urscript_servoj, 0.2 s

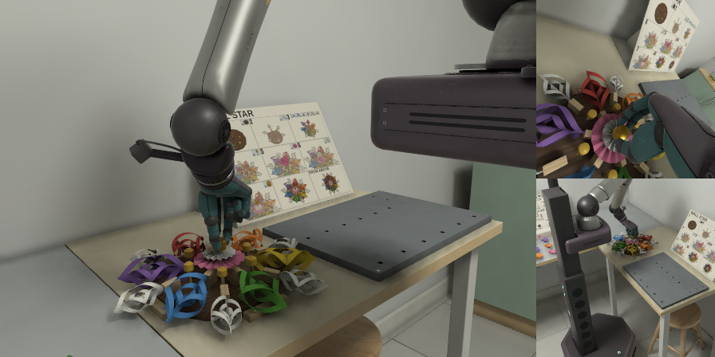R joints -18 67 32 107 88 -65 -16, 421 197 65, 1 0 -100, 66 -75 0, 17, tips 14 28 124, 24 61 125, 6 59 125, -10 43 56, -22 42 51. Torso joints 837. Base. Camera -163 572 339, 75 -62 -24, -65 -76 -3
servoj([-0.3079, 1.1639, 0.5498, 1.8638, 1.5311, -1.1286, -0.2716])
rq_move(211)
set_thumb([0.014, 0.028, 0.124])
set_index([0.024, 0.061, 0.125])
set_middle([0.006, 0.059, 0.125])
set_ring([-0.010, 0.043, 0.056])
set_little([-0.022, 0.042, 0.051])
set_torso([0.837])
set_base([0.000, 0.000, 0.0000])

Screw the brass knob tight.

servoj([-0.2831, 1.2491, 0.6213, 1.6102, 1.9581, -1.3076, -0.0962])
rq_move(251)
set_thumb([0.020, 0.048, 0.118])
set_index([0.022, 0.052, 0.122])
set_middle([0.006, 0.053, 0.122])
set_little([-0.021, 0.041, 0.051])
set_base([0.000, 0.000, -0.0001])
